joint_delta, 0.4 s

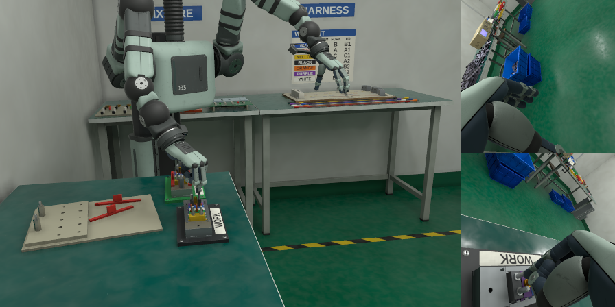R joints 130 12 -20 104 -28 12 -27, 556 -300 70, 9 2 -100, 98 20 10, 0, tips 18 37 67, 15 38 104, 5 37 63, -8 34 56. L joints 157 -15 -38 120 -40 -6 -5, 480 290 235, 0 0 -100, -100 0 0, 81, tips 13 10 103, 18 -89 104, 3 -89 105, -11 -90 102. Torso joints 686. Base. Camera 1299 -836 416, -73 63 -27, 66 75 -3

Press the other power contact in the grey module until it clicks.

R515497495507502485502500t501501500i499507502m500500500r500500500 L502500499502499499499500 B500500500
